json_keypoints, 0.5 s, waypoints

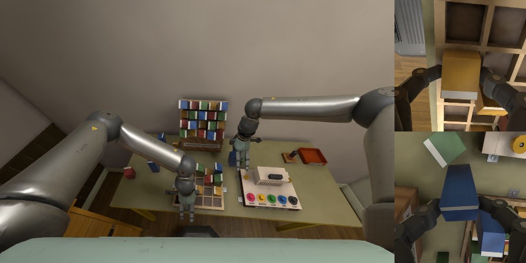R 515 -210 152, 0 0 -100, -99 -13 0, 34, tips 0 -27 144, 23 92 138, 0 24 146, -23 93 137. L 313 44 44, 0 -1 -100, 100 -6 0, 34, tips 0 27 144, 23 -79 145, 0 -25 146, -23 -89 140. Base. Camera 134 -1 769, 66 0 -75, 1 -100 0
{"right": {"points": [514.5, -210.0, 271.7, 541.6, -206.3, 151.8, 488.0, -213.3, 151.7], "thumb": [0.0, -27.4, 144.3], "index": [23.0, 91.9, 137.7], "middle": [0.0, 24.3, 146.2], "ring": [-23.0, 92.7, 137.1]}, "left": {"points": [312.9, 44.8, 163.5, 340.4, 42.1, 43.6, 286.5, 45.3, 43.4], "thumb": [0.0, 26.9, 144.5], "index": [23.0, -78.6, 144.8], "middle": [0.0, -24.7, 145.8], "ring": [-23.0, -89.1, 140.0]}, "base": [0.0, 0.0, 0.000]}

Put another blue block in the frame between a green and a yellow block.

{"right": {"points": [514.9, -210.1, 274.8, 534.5, -207.5, 154.8, 495.4, -212.6, 154.8], "thumb": [0.0, -3.8, 135.5], "index": [23.0, 78.8, 144.2], "middle": [0.0, -9.7, 130.3], "ring": [-23.0, 79.5, 144.7]}, "left": {"points": [313.8, 44.2, 163.1, 333.9, 41.9, 43.2, 294.7, 44.2, 43.1], "thumb": [0.0, 3.7, 136.5], "index": [23.0, -79.1, 144.6], "middle": [0.0, 8.9, 131.2], "ring": [-23.0, -89.6, 139.7]}, "base": [-0.1, 0.0, 0.000]}
